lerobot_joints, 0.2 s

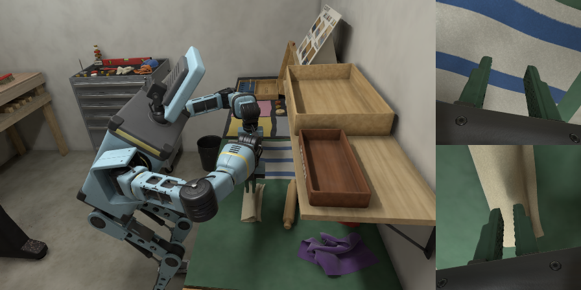R joints 134 32 -90 102 98 -93 -19, 512 -124 79, 0 0 -100, 100 -1 0, 13. L joints 128 33 -81 104 95 -100 -15, 504 131 91, 1 1 -100, -100 -5 -1, 37. Torso joints 269. Base. Camera 566 -1022 833, -16 84 -52, 99 13 -8
{"right_j1.pos": 133.9, "right_j2.pos": 32.0, "right_j3.pos": -90.2, "right_j4.pos": 102.1, "right_j5.pos": 98.1, "right_j6.pos": -92.7, "right_j7.pos": -19.0, "right_grip.pos": 12, "left_j1.pos": 128.3, "left_j2.pos": 32.8, "left_j3.pos": -80.8, "left_j4.pos": 104.2, "left_j5.pos": 94.5, "left_j6.pos": -100.1, "left_j7.pos": -15.1, "left_grip.pos": 34, "t1.pos": 269.0, "forward.pos": 0.0, "left.pos": 0.0, "turn_left.pos": 0.0}

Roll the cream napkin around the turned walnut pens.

{"right_j1.pos": 133.7, "right_j2.pos": 33.5, "right_j3.pos": -90.0, "right_j4.pos": 102.3, "right_j5.pos": 97.9, "right_j6.pos": -93.0, "right_j7.pos": -20.3, "right_grip.pos": 23, "left_j1.pos": 127.7, "left_j2.pos": 29.6, "left_j3.pos": -81.2, "left_j4.pos": 101.7, "left_j5.pos": 93.5, "left_j6.pos": -99.6, "left_j7.pos": -15.6, "left_grip.pos": 34, "t1.pos": 269.0, "forward.pos": 0.0, "left.pos": 0.0, "turn_left.pos": 0.0}
